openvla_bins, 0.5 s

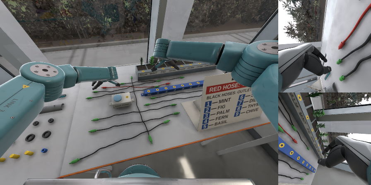R 220 -156 583, 70 46 55, 0 -76 64, 10, tips 16 29 125, 16 64 125, 6 44 74. L -310 -42 677, -65 66 37, 41 72 -57, 10, tips 15 -29 124, 15 -64 125, 6 -44 74. Base. Head 0 50. Camera 553, 0 -64 -77

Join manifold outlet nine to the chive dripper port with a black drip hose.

128 130 132 128 130 127 27 128 128 128 128 128 128 128 128 128 126 131 134 128 127 128 28 128 128 128 128 128 128 128 128 128 128 128 128 128 128
